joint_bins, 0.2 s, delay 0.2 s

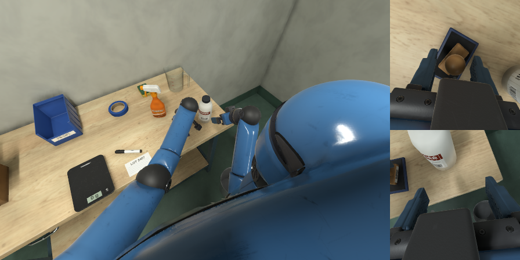R joints 42 -5 134 21 -94 -23, 429 -423 140, 64 -9 -77, -17 -98 -2, 94. L joints -50 48 46 -20 -81 60, 562 -246 72, 40 6 -91, 15 -99 0, 55. Torso joints 740. Camera 90 -39 754, 47 -30 -83, -54 -84 0

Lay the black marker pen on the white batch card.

128 128 128 128 128 128 254 138 118 158 138 106 126 137 128
